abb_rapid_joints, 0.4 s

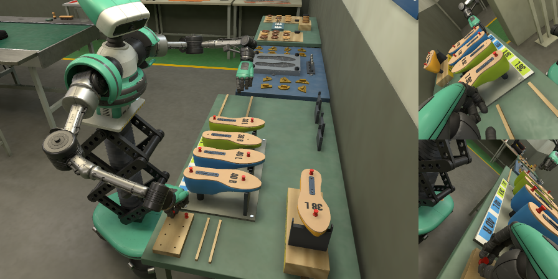R joints 23 73 -19 74 116 -90 -102, 405 -461 35, 1 8 -100, 1 100 8, 5, tips 15 36 125, 24 57 126, 6 55 126, -10 41 66, -22 39 59. L joints 80 50 -62 83 109 -84 -60, 529 196 169, -1 0 -100, 1 100 0, 13, tips 17 -27 107, 17 -66 108, 6 -43 74, -10 -40 66, -22 -39 59. Torso joints 236. Base. Camera 700 -1124 802, -20 80 -56, 97 22 -3
T_ROB_R: MoveAbsJ [23.3,72.9,-19.1,74.2,115.7,-90.1,-102.0], vmax, fine, tool0;
T_ROB_R: g_MoveTo 4.7;
T_ROB_R: Set_thumb [15.3,36.2,124.7];
T_ROB_R: Set_index [23.7,56.9,125.6];
T_ROB_R: Set_middle [6.4,55.1,125.9];
T_ROB_R: Set_ring [-9.7,40.5,65.5];
T_ROB_R: Set_little [-21.5,38.8,59.4];
T_ROB_L: MoveAbsJ [79.6,50.1,-62.0,82.8,108.9,-84.3,-60.3], vmax, fine, tool0;
T_ROB_L: g_MoveTo 12.8;
T_ROB_L: Set_thumb [17.0,-27.1,106.5];
T_ROB_L: Set_index [17.3,-66.5,107.9];
T_ROB_L: Set_middle [6.0,-43.3,73.9];
T_ROB_L: Set_ring [-9.7,-40.3,65.9];
T_ROB_L: Set_little [-21.5,-38.8,59.3];
Set_torso [235.9];
Set_base [0.0,0.0,0.0];

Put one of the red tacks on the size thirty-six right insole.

T_ROB_R: MoveAbsJ [22.8,74.1,-18.3,75.2,116.6,-90.3,-101.3], vmax, fine, tool0;
T_ROB_R: g_MoveTo 0.0;
T_ROB_R: Set_thumb [16.3,46.3,121.6];
T_ROB_R: Set_index [22.7,52.3,123.5];
T_ROB_R: Set_middle [6.0,49.8,123.8];
T_ROB_R: Set_ring [-9.6,40.5,60.3];
T_ROB_R: Set_little [-20.0,39.9,54.2];
T_ROB_L: g_MoveTo 12.7;
T_ROB_L: Set_thumb [16.9,-27.0,106.5];
T_ROB_L: Set_index [17.1,-66.3,107.8];
T_ROB_L: Set_middle [5.7,-43.2,74.4];
T_ROB_L: Set_ring [-9.8,-40.0,66.2];
T_ROB_L: Set_little [-20.7,-39.5,59.3];
Set_base [0.0,-0.1,0.0];
